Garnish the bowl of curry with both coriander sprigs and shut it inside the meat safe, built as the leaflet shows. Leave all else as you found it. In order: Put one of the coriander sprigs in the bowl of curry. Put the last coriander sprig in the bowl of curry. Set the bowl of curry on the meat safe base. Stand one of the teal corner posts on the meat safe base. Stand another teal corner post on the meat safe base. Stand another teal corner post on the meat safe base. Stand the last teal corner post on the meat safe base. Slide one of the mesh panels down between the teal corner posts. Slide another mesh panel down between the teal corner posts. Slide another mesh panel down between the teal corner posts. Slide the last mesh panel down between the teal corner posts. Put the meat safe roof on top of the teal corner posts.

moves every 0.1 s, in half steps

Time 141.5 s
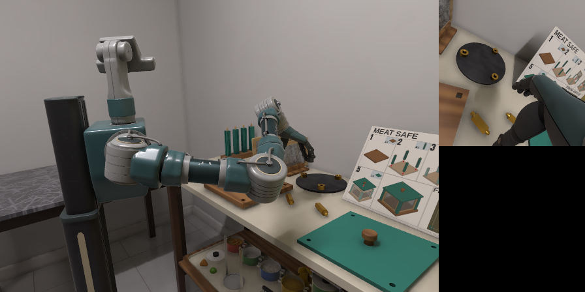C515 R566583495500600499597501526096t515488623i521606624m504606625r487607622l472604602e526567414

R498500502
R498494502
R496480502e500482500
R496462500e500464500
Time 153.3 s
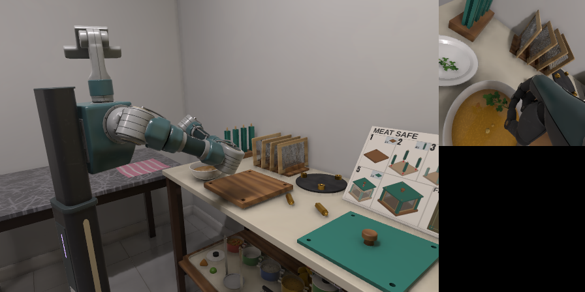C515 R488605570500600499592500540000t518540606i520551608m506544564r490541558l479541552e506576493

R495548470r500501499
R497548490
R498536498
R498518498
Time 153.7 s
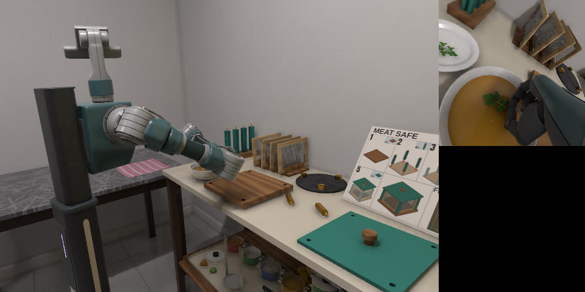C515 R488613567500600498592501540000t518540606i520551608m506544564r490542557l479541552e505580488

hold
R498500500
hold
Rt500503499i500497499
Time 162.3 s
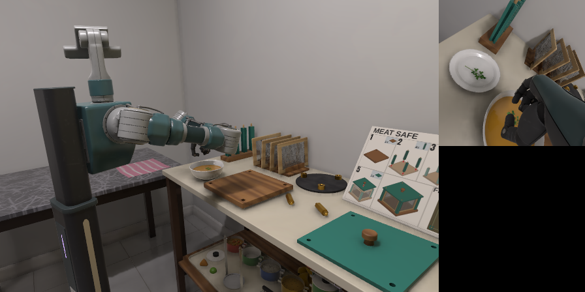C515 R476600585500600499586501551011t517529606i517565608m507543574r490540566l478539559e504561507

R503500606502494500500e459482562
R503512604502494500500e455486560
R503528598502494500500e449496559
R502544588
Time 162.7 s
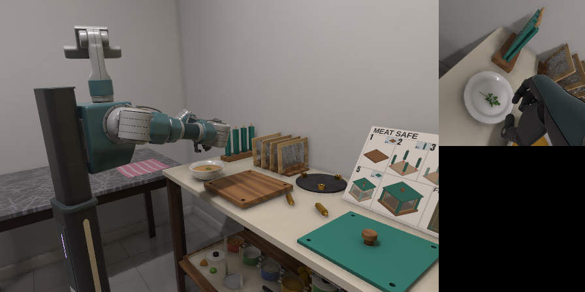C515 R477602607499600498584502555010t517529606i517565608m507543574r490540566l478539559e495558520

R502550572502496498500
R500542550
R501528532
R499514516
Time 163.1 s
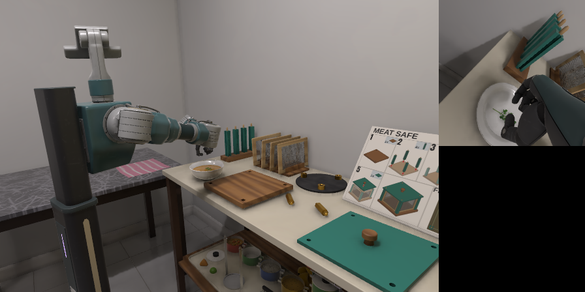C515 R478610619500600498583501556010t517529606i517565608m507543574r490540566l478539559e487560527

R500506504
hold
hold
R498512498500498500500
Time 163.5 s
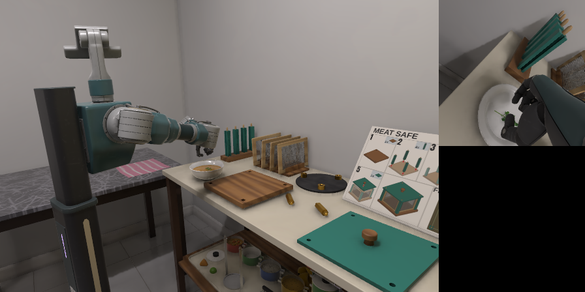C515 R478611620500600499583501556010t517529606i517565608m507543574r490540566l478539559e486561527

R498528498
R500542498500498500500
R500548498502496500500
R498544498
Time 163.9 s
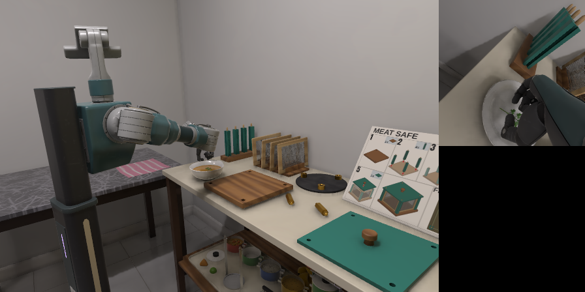C515 R478619620500600499581501558010t517529606i517565608m507543574r490540566l478539559e485565526

R498534498
R498522498e494504505
R498514500
R498508500
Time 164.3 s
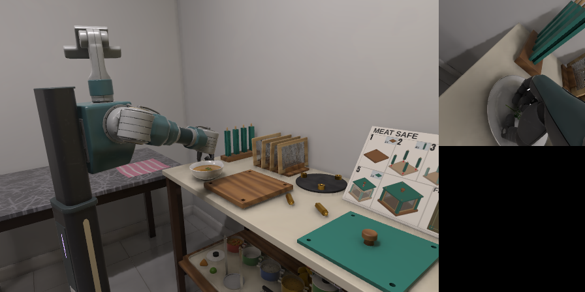C515 R479624620500600499581500558010t517529606i518565608m507543574r490540566l478539559e485566526

Rt501500501
hold
hold
Rt501505500i501496501
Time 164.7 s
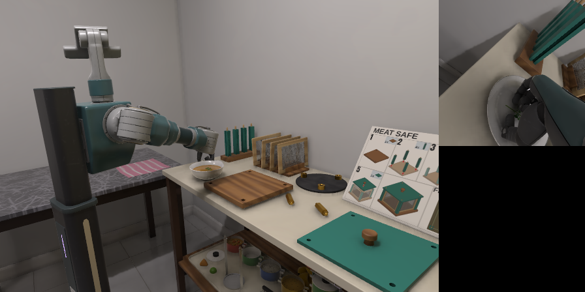C515 R479624620500600499581501559010t517529607i518565607m507543574r490540566l478539559e484566526

hold
Ri500496501
Ri500496501
Rt500501500i500496500
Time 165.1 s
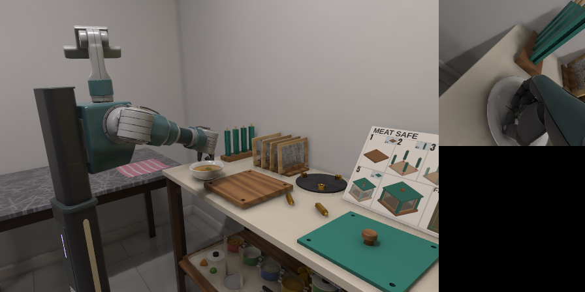C515 R479624620500600500581500558003t518534606i518560607m507543574r490540566l478539559e484567526

Rt500502500i501495500
Rt500503500i501496501
Ri500496501
Rt500503500i500496501
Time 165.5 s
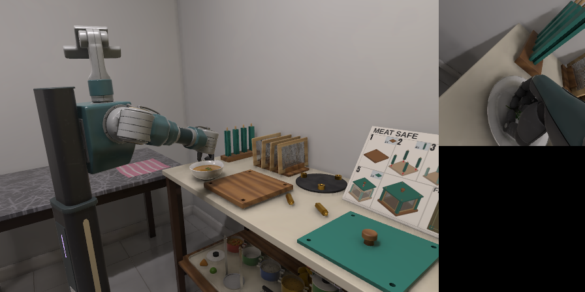C515 R479624620500600500581500558000t518536606i519554607m507543574r490540566l478539559e484567526

Rt500503500i500496500
hold
Rt500503500
Rt500503500i500499501
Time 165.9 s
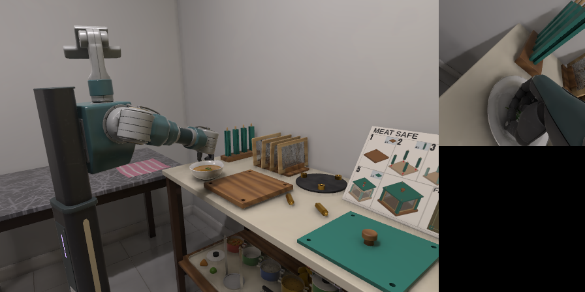C515 R478624620500600500581500558000t518539606i519552607m507543574r490540566l478539559e484567526

Rt500504500
Rt500501500i500501501
Rt500501499i500499500m500500499
Rt500503498i500497499m500500497r500500497l501500497
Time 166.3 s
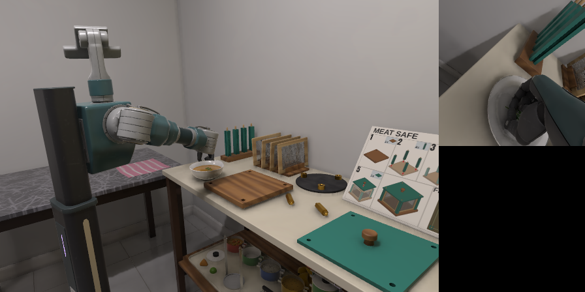C515 R478624620500600500581500558000t518540606i519552607m507543574r490540566l478539559e484567526

hold
R498500496m500500497
R496492496m500500497r500500497l501501498
R498484498m500500497l500500498
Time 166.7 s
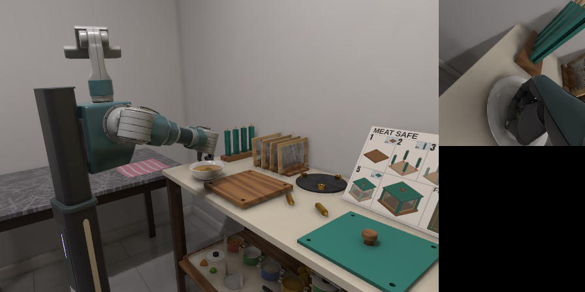C515 R478624620500600499581500559000t518540606i519552608m507543570r491540562l479540556e485566526

R498474498i501497498m500500497r500500497l500500498
R497464494m500500497r500500497l500500498
R499450490m500500497
R500436474t500504498m500500497r499501498l500501499
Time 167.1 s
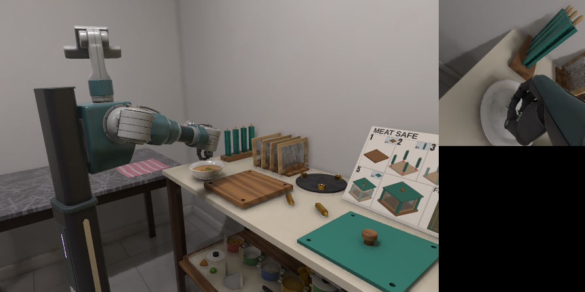C515 R478615618500600499581500558000t518540606i520552608m507543566r491540559l479540553e487564525

R502430452
R504440427m500501499r499501499l500501499e555478459
R504462411
R505482401
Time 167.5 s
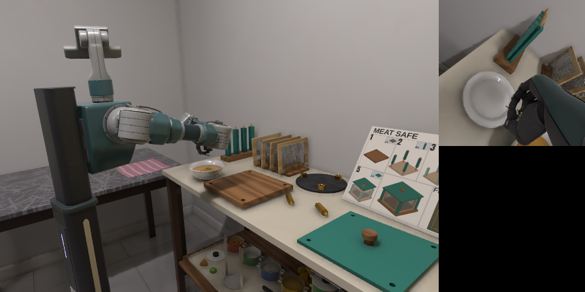C515 R479605603500600500581500558000t518540606i520552608m507544565r490541558l478541552e498560517

R505494397
R505498399
R504500403e540504432
R501514422
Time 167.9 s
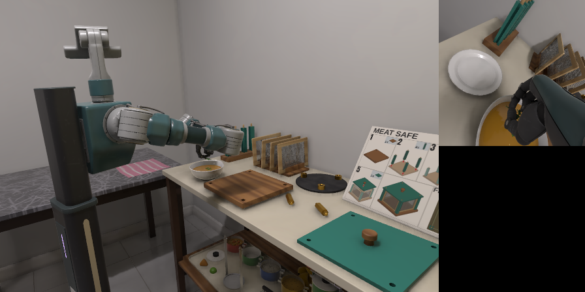C515 R481604582500600500581500558000t518540606i520552608m507544565r490541558l478541552e508562501

R500536450
R500550476
R499546492
R498530498
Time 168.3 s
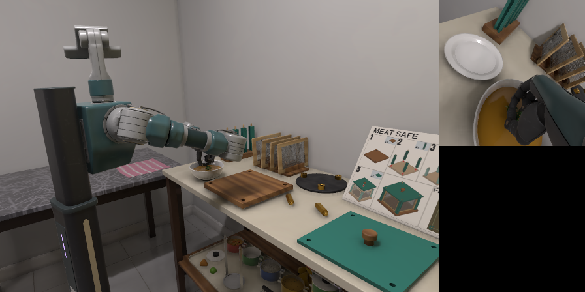C515 R481613577500600499581500558000t518540606i520552608m507544565r490541558l478541552e509566495

hold
hold
hold
R485496491
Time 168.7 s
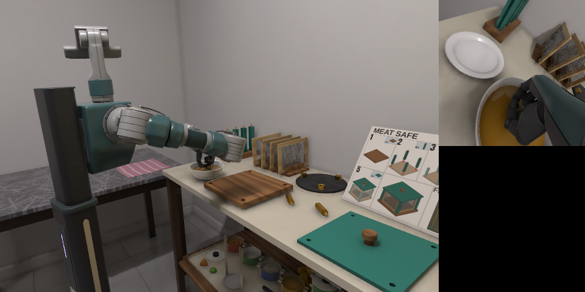C515 R481614577500600499581500558000t518540606i520552608m507544565r490541558l478541552e509567495

R475494484
R468496481e498502502
R472502482e498500502
R481504488
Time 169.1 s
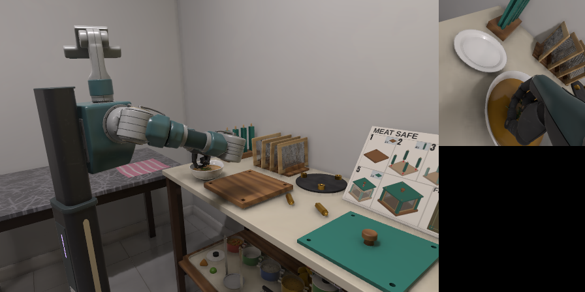C515 R475613574500600499581500559000t518540606i520552608m507544565r490541558l478541552e509567495

hold
hold
hold
R498498500t500502499i500498499
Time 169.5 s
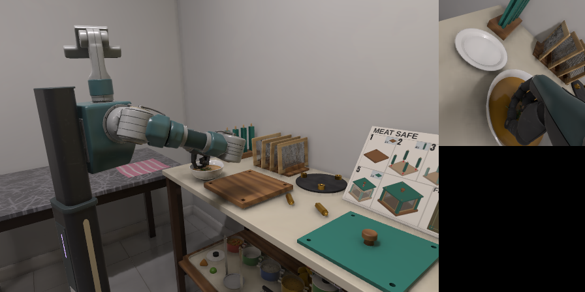C515 R475614573500600499581500558000t518540606i520552608m507544565r490541558l478541552e509568495

R498496500t500499500i500499500
R498496500i500501500
R498494500t500498500i500502500
R498480500t500497500i500503500
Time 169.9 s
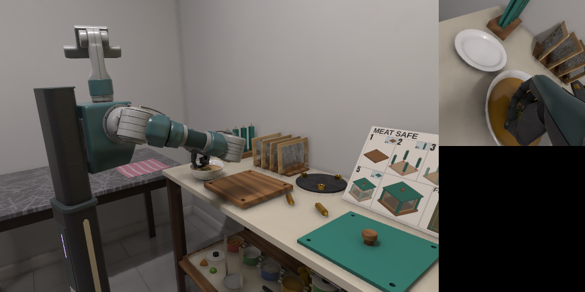C515 R475613573500600499581500558000t518539606i520553608m507544565r490541558l478541552e509567496

R498464500t500497500i500504500
R496444500t500491501i499510500m500499504r500499504l500499502
R496434498t500491501i498510500m500500506l501498503
R496440500t500493501i498508500m499500506l500499505
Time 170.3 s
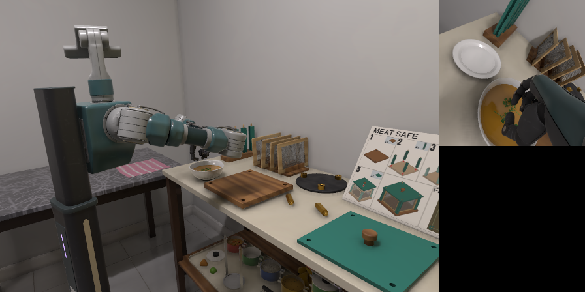C515 R475601573500600500581500558008t518530607i518563608m507544569r490540561l479539555e509563497

R498458500t500497499m499500505r500500502e505476508
R498480500m500500504r500500502l500500503
R498492500m500500502r500500502
Rm500500501r500500502l501500502
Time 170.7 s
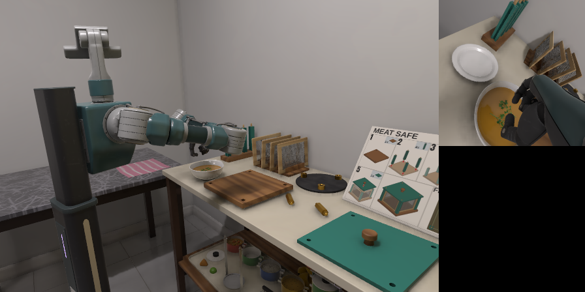C515 R475597573500600499581500558011t518529606i518565608m506544573r490540564l478539558e510560498

Rm500500501r500500502
Rt500500501r500500502
hold
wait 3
Rt500500501i500501502m500500501
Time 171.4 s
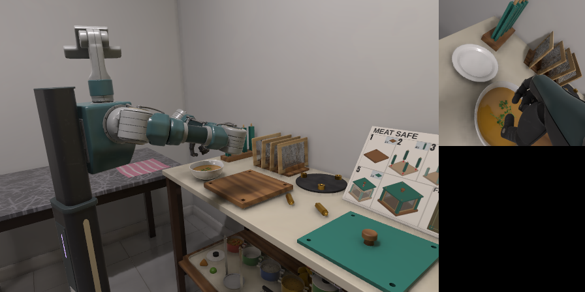C515 R475597573500600499581500558011t518529607i518565608m506544574r490540566l479539560e510560498

Rt500493509i499509511m499501512r500499505l500499501
Rt501480517i498523517m498509532r499502527l501497513
R498500500t501470516i502533514m498538547r497529551l499509538
Rt499467508i504527506m498559538r497556550l494541547
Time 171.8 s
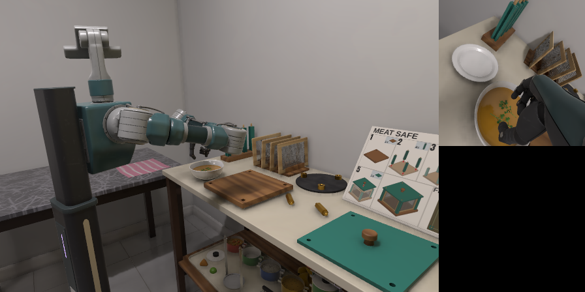C515 R475597573500600499581500558045t519511623i516588625m505553607r489542594l480536575e510560498

Rt497477500i505514500m499553518r499557529l491562530
Rt497488498i503507498m500529503r500540506l494552507
Rm500511499r501519498l499528495
Rr500510498l501510496
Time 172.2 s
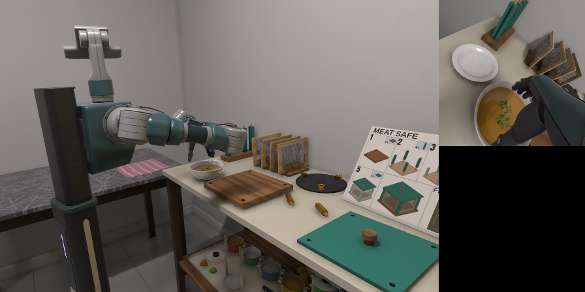C515 R475597573500600499581500558096t516488623i521605624m504605626r488602623l472598605e510560498

Ri500501500
R500500500498500502500t500505502i500490502m500494500r500494500l500494503
R508498503497502506500t500511501i500484501m500488500r500488500l500494503
R523496506493506513500t500511501i500485501m500488500r500488500l500494503
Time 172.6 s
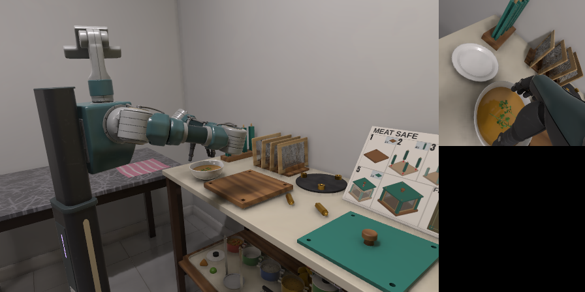C515 R476597574498600498581503558092t515491624i521596626m504601625r488600622l472597606e510560498

R535496509490510521500t500512501i500490500m500488500r500489500l500493503
R545498512486512525500t500507499i500489500m500488500r500488500l500492503
R551498514484512527500t499505499i500489500m500488500r500488500l500489502
R553496513485512529500t499508499i500489500m500488500r500488500l500488501
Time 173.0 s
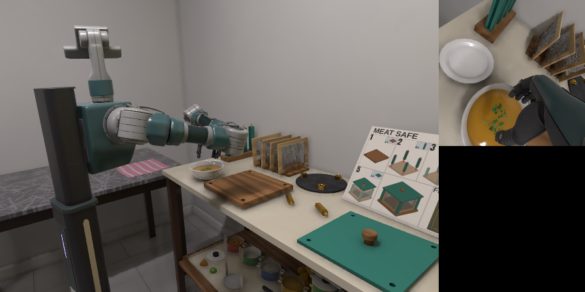C515 R485597576480597489584522550065t515504625i521581626m504585625r488585622l472587610e511560496

R553498513485512531500t500511500i500495500m500488500r500488500l500490499
R553502513485512531500t500510500i500495500m500495500r500495500l500492499
R551506514485512529500t500511500i500496500m500495500r500496500l500497500
R551508514484512527500t500503500i500496500m500498500l500498500
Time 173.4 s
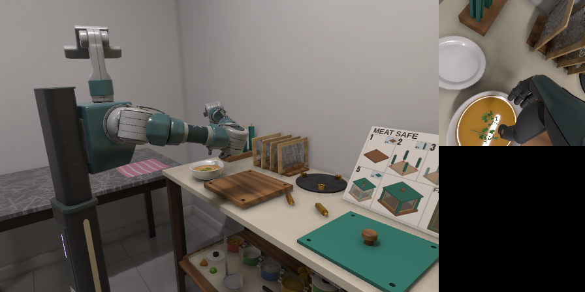C515 R496597578457588481579547539044t515515625i521574626m504575625r488575622l472576609e511559497

R551510514485514529500t501516497i500489498m501493499
R551510514486514527500t500502500i500499500m500499500
R545512512486510525500t500509498i500497499m500497499
R533518507490508519500t500496501i500505501m500502500
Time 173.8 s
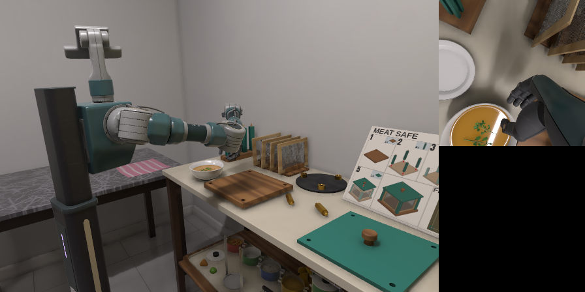C515 R506599581438575477570566526032t515524624i521569625m504571625r488574622l472575609e508558503

R516526503495506510500
R504524500t500496501
R500512498
hold
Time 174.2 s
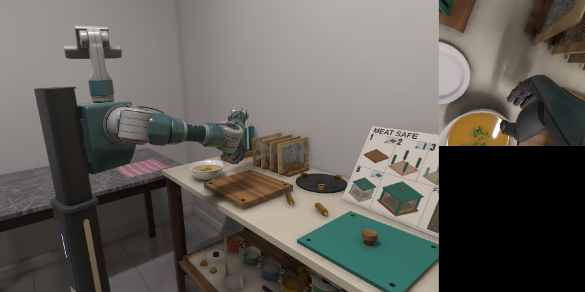C515 R508603581434571477567570522036t515521624i521572626m504573625r488574622l472575609e507559505

hold
hold
hold
R489510493498500500500e502500498
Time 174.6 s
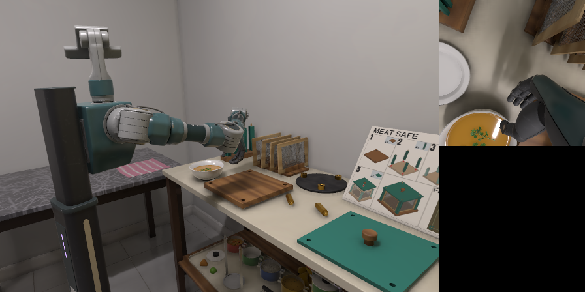C515 R508603581434571477568570522036t515521624i521572626m504573625r488574622l472575609e507559505

R481522488
R473532486
R467532487
R467530489
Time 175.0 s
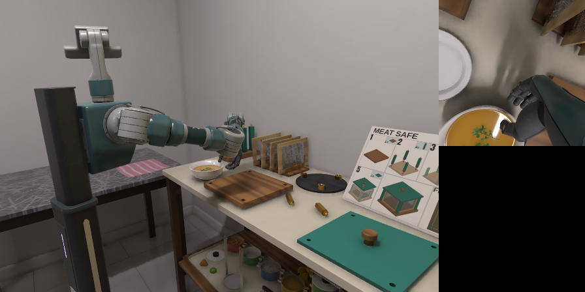C515 R503610578434571476568570522036t515521624i521572626m504573625r488574622l472575609e507562502

R473524490
R484514495
R494504499
hold
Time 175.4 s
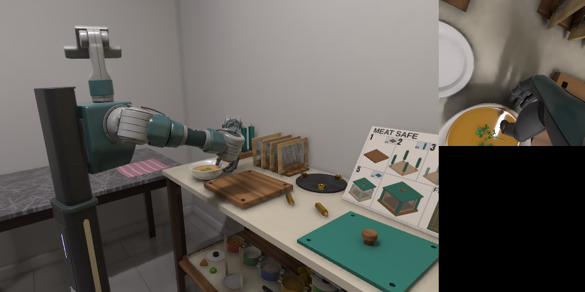C515 R500612578434571476568570522036t515521624i521572626m504573625r488574622l472575609e507565500

hold
Rt500505500i500494500m500496500r500495500l500495500
hold
Rt500505500i500494500m500496500r500495500l500495500
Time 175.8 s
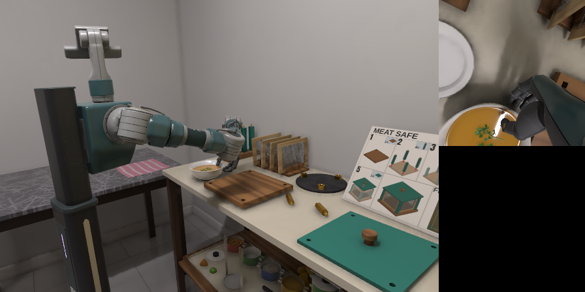C515 R500612578434571476568570522028t515525624i521567626m504569625r488569622l472571609e507565500

Rt500504500i500494500m500496500r500495500l500495500
Rt500504500i500494500m500496500r500495500l500495500
Rt500504500i500494499m500496500r500495500l500495500
Rt500504500i500494499m500496500r500495500l500495500
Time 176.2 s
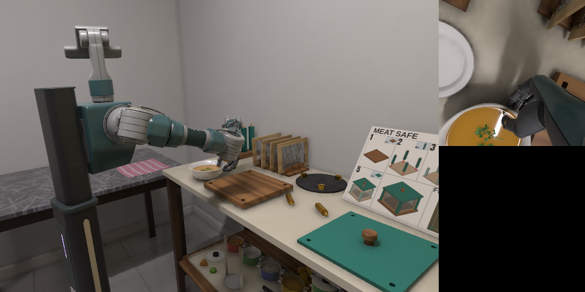C515 R500612578434571476568570522018t516530624i521560625m504565625r488564622l472565609e507565500

Rt499504500i500494500m500496500r500495500l500495500
Rt499504500i500496500m500496500r500495500l500495500
Rt500504500i500496500m500496500r500495500l501495500
Rt500504500i500499500m500496500r500495500l501495500
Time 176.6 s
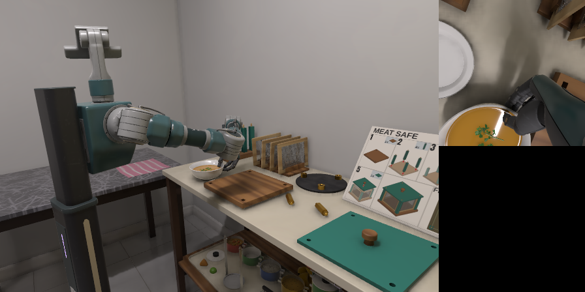C515 R500612578434571476568570522008t515535624i521556626m504560625r488557622l472559609e507565500

Rt500505500m500496500r500495500l500495500
Rt500505500m500496500r500495500l500495500
Rt500505500m500496500r500495500l500495500
Rt501507497i500495498m500498499l500498500
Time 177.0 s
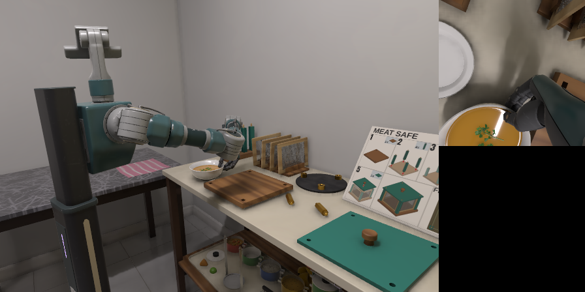C515 R500612578434571476568570522004t515538625i521556626m504557626r488551622l472553609e507565500

Rt503524490i499485495m500493497r500497500l500498500
Rt505538479i498477490m500489494
Rt506541476i498476488m501487494r501494497
Rm501488494r501494497
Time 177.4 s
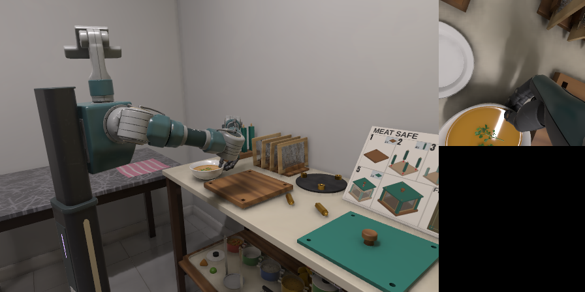C515 R500612578434571477568570522000t515540624i521554626m504556625r488550622l472551609e507565500

hold
R496496498
R496490498500500502500t506539477i498476488
R496484498502500502500
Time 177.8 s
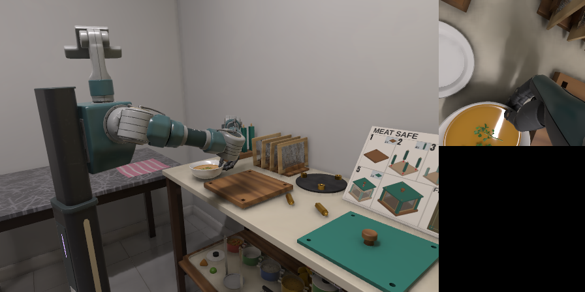C515 R500612578434572477568570522000t515541624i521555626m504556625r488548621l472551609e508565500

R498478500504500504500
R498476500504500504500
R498478500504500504500
R500482498503500506500
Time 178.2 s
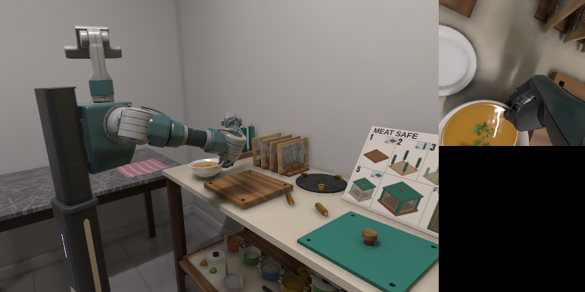C515 R500609578434572479568569525000t516541624i521556626m504556625r488547621l472551609e509564498

hold
hold
hold
hold
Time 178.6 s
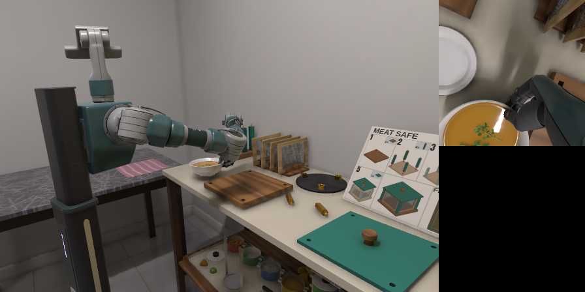C515 R500608578433572480567570525000t516541624i521556626m504556625r488547621l472551609e509564498

hold
hold
R496494498498500504500
hold
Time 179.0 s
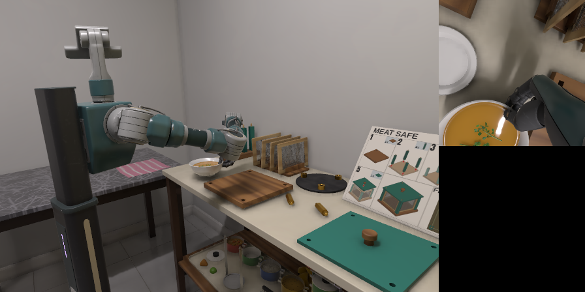C515 R500608577433571479567570525000t516541624i521556626m504556625r488547621l472551609e509564498

hold
hold
R500494498
R502492496
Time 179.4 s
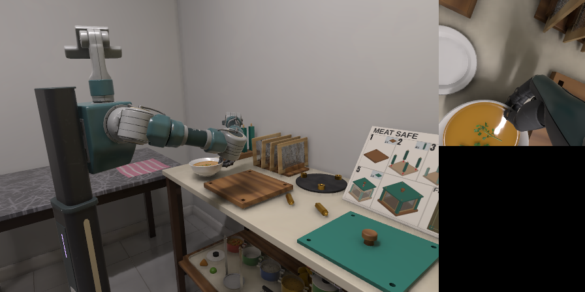C515 R500608577433571479567570525000t516541624i521556626m504556625r488547621l472551609e509564498

R507488491500500504500
R511486485
R518482478
R526478472
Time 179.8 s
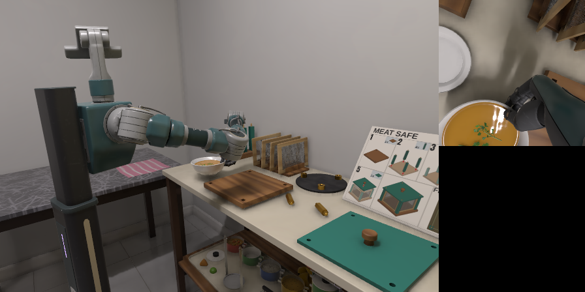C515 R504605574433571480567570525000t516541624i521556626m504556625r488547621l472551609e510564495

R535476463
R542476456
R548478452
R550482447500500504500e518486454
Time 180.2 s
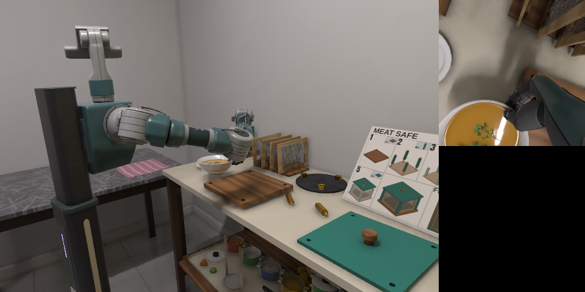C515 R513602565433571480567570525000t516541624i521556626m504556625r488547621l472551609e514562488

R551486445e516486452
R553488445
R553490445500500502500
R553492445
